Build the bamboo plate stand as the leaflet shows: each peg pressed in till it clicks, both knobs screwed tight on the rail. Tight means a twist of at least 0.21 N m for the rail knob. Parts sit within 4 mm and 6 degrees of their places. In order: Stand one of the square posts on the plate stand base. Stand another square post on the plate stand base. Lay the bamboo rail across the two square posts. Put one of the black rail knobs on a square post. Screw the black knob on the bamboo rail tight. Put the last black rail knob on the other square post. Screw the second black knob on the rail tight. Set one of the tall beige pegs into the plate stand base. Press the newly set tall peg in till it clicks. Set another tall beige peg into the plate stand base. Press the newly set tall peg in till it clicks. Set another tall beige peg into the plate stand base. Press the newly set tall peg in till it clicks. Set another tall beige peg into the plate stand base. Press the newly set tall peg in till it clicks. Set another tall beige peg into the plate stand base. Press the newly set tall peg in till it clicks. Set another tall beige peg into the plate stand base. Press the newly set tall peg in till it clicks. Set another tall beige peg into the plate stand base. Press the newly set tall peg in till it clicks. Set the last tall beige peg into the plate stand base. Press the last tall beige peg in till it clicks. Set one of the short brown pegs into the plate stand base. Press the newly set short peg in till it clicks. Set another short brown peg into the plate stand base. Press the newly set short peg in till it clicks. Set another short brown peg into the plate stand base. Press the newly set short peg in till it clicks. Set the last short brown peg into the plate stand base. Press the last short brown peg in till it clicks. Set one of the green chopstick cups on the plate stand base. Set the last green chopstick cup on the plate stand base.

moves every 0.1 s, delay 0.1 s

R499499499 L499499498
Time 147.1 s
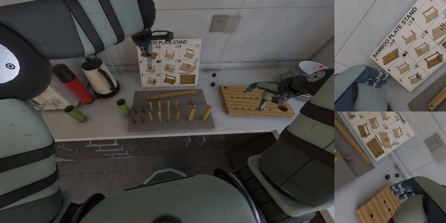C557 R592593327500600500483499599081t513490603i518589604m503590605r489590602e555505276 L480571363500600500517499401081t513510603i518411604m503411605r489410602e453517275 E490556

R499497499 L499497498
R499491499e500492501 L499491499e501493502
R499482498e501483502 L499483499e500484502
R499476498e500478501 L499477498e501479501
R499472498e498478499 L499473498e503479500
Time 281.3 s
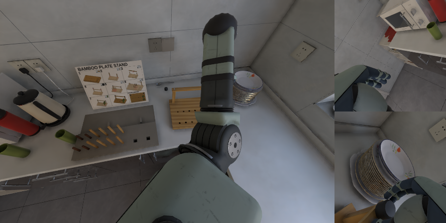C557 R596630389500600500595500531034t513515605i520562605m505562605r492534555e537536339 L357587208500600500599500488081t513510603i518411604m503411605r489410602e439506220 E452556

R501500499500502500500t500505500i500497500m500496500
R501500498500505500500t500505499m500498500
R501500498500511500500t501515496i499493499m500494498r500500498
R501500499500518500500t502523492i499489497m499490496
R501500499500528500500t503519494i499491497m499491496r500500497
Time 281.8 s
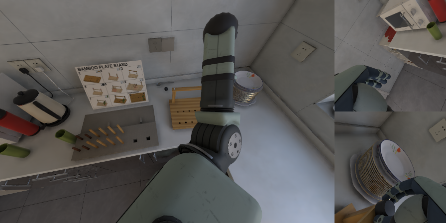C557 R596630389500600500597500526023t512521605i520556605m506558605r492534555e537536339 L357587208500600500599500488081t513510603i518411604m503411605r489410602e439506220 E452556

R501499499500536500500i499491497m499489496
R501499498500543500500t507510498i499496499m500493498r500500498
R501499498500546500500t510510498r500500498
R500499497500544500500t514510498i498498500r500500498
R499499496499540500500t509507499i499501500m499493498r500500498
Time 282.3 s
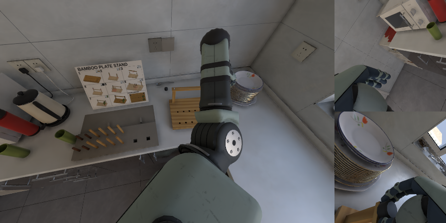C557 R597630389500600501591500459021t507523604i521552604m506560606r492534551e539548344 L357587208500600500599500488081t513510603i518411604m503411605r489410602e439506220 E452556

R498499495499532501500t501506499i499500500r500500498
R498499496500522501500t497503499i500499500m499496499
R497499496500512501500t499501500i500499500m500499500r500500501
Rt501500500i501500500m501500500
Rt501500500i500501500m500501500
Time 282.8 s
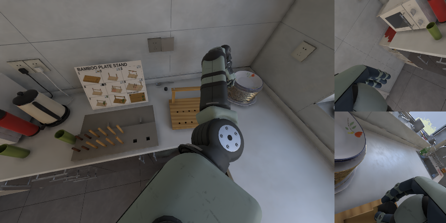C557 R597629389500600500559500419019t514525604i520552605m506559606r492534549e544564346 L356587208500600500599500488081t513510603i518411604m503411605r489410602e438506219 E452556

Rt501499500i500502500
Ri499502500m500501500
Rt500497500i499504500m500502500
Rt499493500i500510500m500506499r500500502
Rt498491500i500514500m499507499r500500503
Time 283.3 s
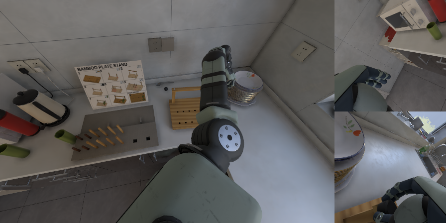C557 R597630389500600500558500419023t516523604i520555605m507562606r492534550e545565346 L356587208500600500599500488081t513510603i518411604m503411605r489410602e439506220 E452556

Rt498492500i499511500m499504499r500500504
Rt498495500i499504500m499500500
Ri500499500r500500502
hold
Rt499499500m500499500
